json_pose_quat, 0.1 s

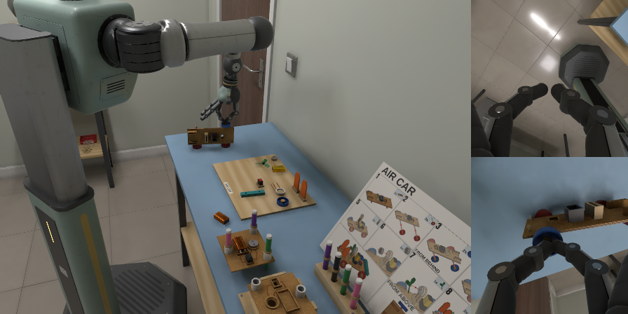R 557 -114 127, -6 8 -100, -65 75 10, 0, tips 0 -5 144, 23 99 133, 0 9 148, -23 98 133. L 376 414 397, 0 0 -100, 0 -100 0, 3, tips 0 11 145, 23 -101 131, 0 -9 146, -23 -101 131. Base. Camera -479 -930 743, 69 51 -52, 60 -80 2
{"right": {"position": [0.557, -0.114, 0.127], "rotation": [0.014, 0.351, -0.935, -0.048], "gripper": 0.000, "thumb": [0.000, -0.005, 0.144], "index": [0.023, 0.099, 0.133], "middle": [0.000, 0.009, 0.148], "ring": [-0.023, 0.098, 0.133]}, "left": {"position": [0.376, 0.414, 0.397], "rotation": [0.000, 1.000, 0.000, -0.001], "gripper": 0.003, "thumb": [0.000, 0.011, 0.145], "index": [0.023, -0.101, 0.131], "middle": [0.000, -0.009, 0.146], "ring": [-0.023, -0.101, 0.131]}, "base": [0.000, 0.000, 0.000]}

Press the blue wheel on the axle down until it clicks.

{"right": {"position": [0.556, -0.115, 0.125], "thumb": [0.000, 0.013, 0.134], "index": [0.023, 0.100, 0.132], "middle": [0.000, -0.025, 0.127], "ring": [-0.023, 0.099, 0.132]}, "left": {"index": [0.023, -0.103, 0.129], "middle": [0.000, -0.010, 0.147], "ring": [-0.023, -0.103, 0.129]}}
